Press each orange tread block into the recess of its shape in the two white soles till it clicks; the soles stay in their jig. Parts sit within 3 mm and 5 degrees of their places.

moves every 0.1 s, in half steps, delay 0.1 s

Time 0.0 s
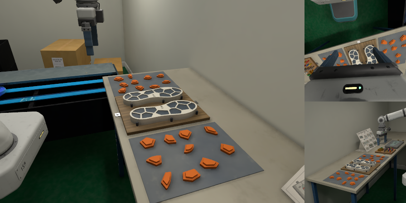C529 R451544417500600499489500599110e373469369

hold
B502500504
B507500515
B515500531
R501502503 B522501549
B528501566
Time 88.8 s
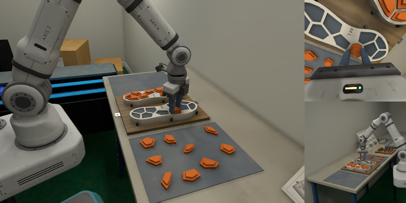C529 R524604418501600503565497576033e456484399

R501520503492500503500
R501528503497500501500
R501536503
R501538503
R501534503
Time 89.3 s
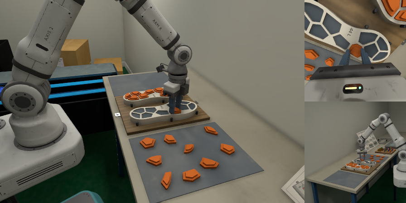C529 R524605418500600500565500576033e458485400

R501520503
R501506503
R501498503
R501492503
hold
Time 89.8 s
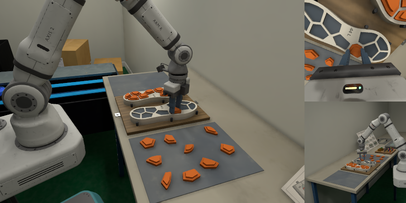C529 R525605418500600499565501576033e457484400

R500494500
hold
hold
R498502499
R500504500500500500510
R500504500500500500506
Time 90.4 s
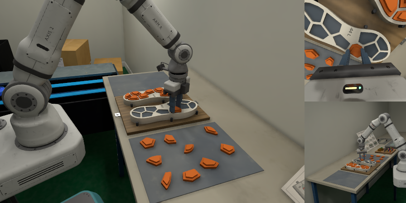C529 R525604418500600500565500576033e457484400

hold
hold
hold
hold
R500498500
R506488496
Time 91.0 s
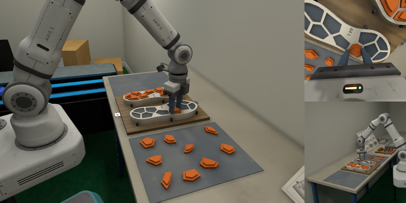C529 R525605418500600500565500576039e457484400

R513478490500500500494
R530480480
R549486470500498500500
R567496458
R576506451500498500500
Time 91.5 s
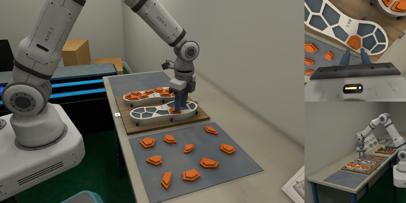C529 R531601414500600500565500576033e459485398

R581516448500496500500
R578522450500496500500
R567524456
R555524466501498498500
R535524477
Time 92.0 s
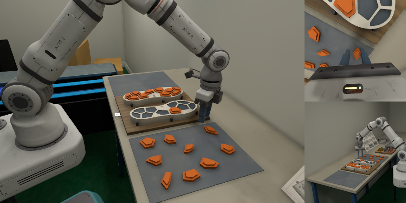C529 R553606400499600500563500578033e476498393

R520520487498498499500
R509510495
hold
hold
hold
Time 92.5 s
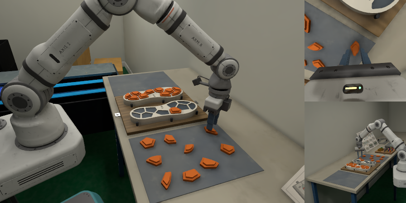C529 R557609397499600500562501579033e479501392

R500510500500502500500
R500520500
R500520500500502500500
R500512500500502500483
R500506500
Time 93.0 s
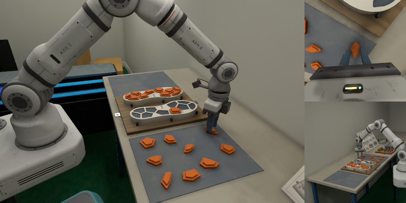C529 R557612397499600500563501578033e480502392

R500504500
hold
hold
hold
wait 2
R497488501
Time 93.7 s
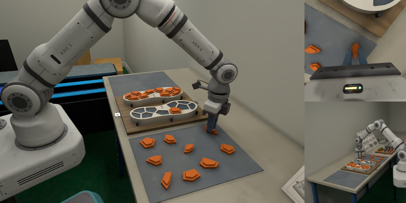C529 R557613397500600500563501578019e480502392

R496474505500502500500
R493460517500514500500
R487452532500530500500
R478454554497548501500
R471460572496564500500
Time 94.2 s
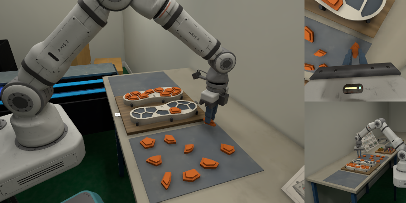C529 R554603404499600499578501562019e475497395

R467474584494570500500
R465486583493570501500
R468498574493562501500
R475504561494552500500
R482508545496538500500
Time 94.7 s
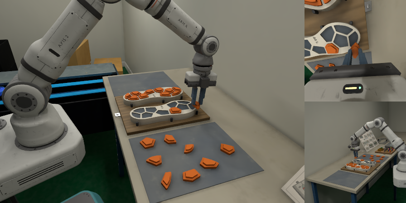C529 R546600425497600493600504507019e470495406

R489508528497522501500
R495506513500510500500
hold
hold
hold
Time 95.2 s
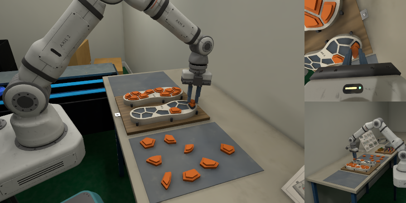C529 R544601429496600492600504497020e470495408

R501506498
R501512498
R500512500
R500508500
R502504505
R503502508
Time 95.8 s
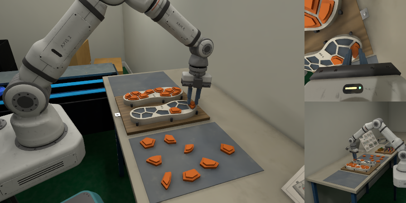C529 R544604429496600492600504497020e471497408

R502504505505500498500
R500506500511500494500
R501514498511500494500
R499520497508500497500
R499530497
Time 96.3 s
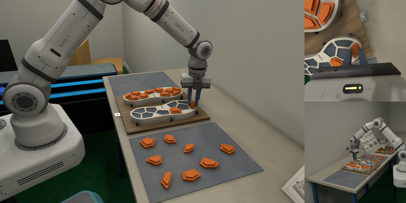C529 R545604429500600499600500497020e470495407

R499538497
R499538497499500502500
R499534497
R499522497
R499506497
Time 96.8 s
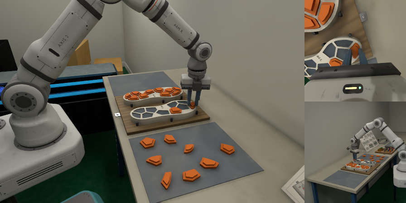C529 R545605429500600501600500497020e470495406

R499498497
R499492497
hold
R500494500
hold
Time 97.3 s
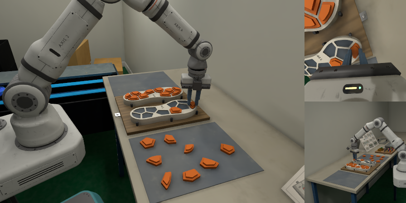C529 R544604429500600500600500497020e470495406

hold
R498502499
R498504499500500500510
R500504500500500500506
hold
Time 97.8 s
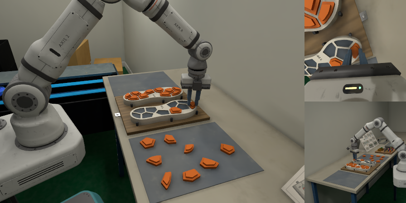C529 R544605429500600500600500497026e470495406

hold
R500498500
R501486492
R506476481500500500514
R515476458500504500500
R522482434500508500500
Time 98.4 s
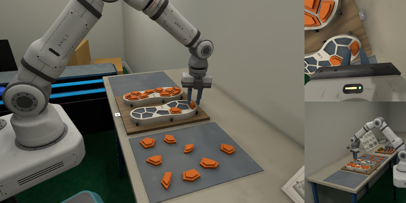C529 R545601426500600500600500497033e469494404

R531494411500514500500
R537502396500518500500
R539512391500518500500
R539516391500518500500
R538520390498520499500
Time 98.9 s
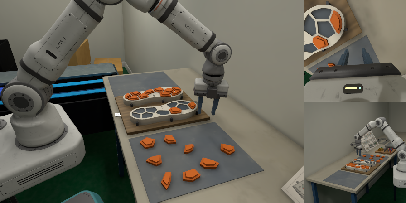C529 R555601400500600501598500482040e475497391

R538522395498520499500
R533524408500516500500
R526524424500514500500
R519518447498510499500
R511514468498506499500
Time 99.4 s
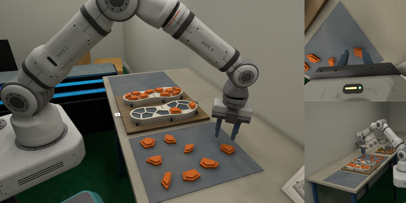C529 R563608376499600501594501467040e482505381

R504508484
hold
hold
hold
hold
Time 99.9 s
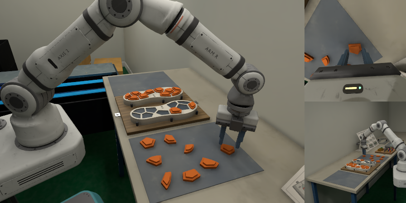C529 R564609373500600500594500465040e483506380

R502510501
R502518501500502500500
R502520501
R499514502500500500484
R499508502
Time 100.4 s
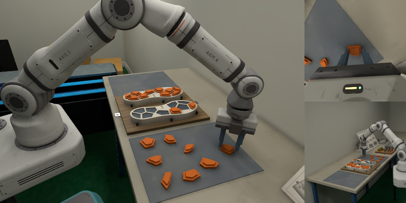C529 R565613373500600500594500465040e484507380

R500504500
hold
hold
hold
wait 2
R497486501
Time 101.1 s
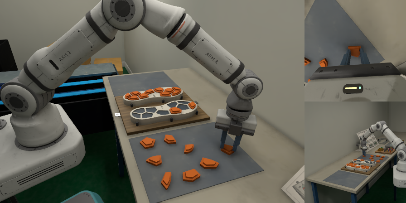C529 R565613373500600500594500465028e485507380

R491470505
R476456516500496500500
R460450529500490500500
R438452546500486500500
R422458559498482499500
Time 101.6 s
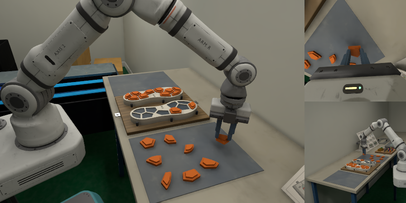C529 R556602379500600500596500471028e475497383

R414468565498480499500
R411478566498478499500
R410488568498478499500
R410492569497480501500
R409496567497480501500
